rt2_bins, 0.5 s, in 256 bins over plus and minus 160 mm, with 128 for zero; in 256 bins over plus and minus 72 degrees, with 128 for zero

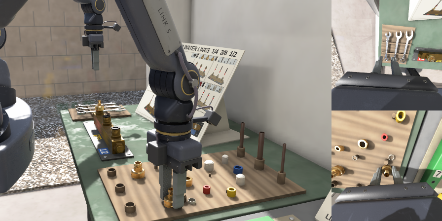R 417 -285 805, -1 0 -100, 25 -97 0, 30. L 409 492 951, 0 0 -100, 0 -100 0, 24. Base. Camera 195 -843 1131, 34 91 -26, 94 -35 1

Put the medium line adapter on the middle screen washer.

0 128 133 175 128 128 131 254 128 128 128 128 128 128 200 128 128 128
